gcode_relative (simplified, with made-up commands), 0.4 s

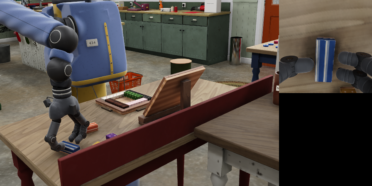R 868 -532 26, 0 0 -100, -35 94 0, 37, tips 0 -30 159, 15 29 160, -15 29 160. Base. Camera 1803 -878 524, -78 54 -32, 58 81 -4

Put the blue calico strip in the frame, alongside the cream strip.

G91 G1 X0.0 Y0.0 Z0.0 A0.0 B0.0 C0.0 S26.2
M100 (thumb) 0.0 4.9 0.0
M100 (index) 0.0 -5.5 0.1
M100 (middle) 0.0 -5.5 0.1
